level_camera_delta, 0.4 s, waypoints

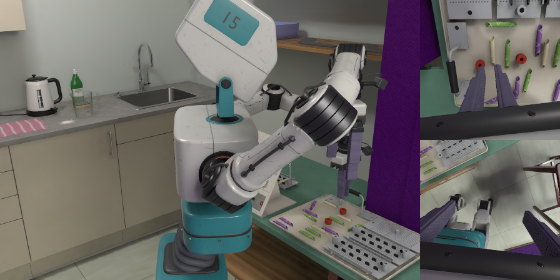R 312 415 968, 0 100 0, 6 0 -100, 128. L 467 720 1395, 0 100 1, -73 0 -68, 18. Base. Camera 821, -1 34 94, 100 2 0

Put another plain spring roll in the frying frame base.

R500500500500500500500 L506538480499511500500 B500500500
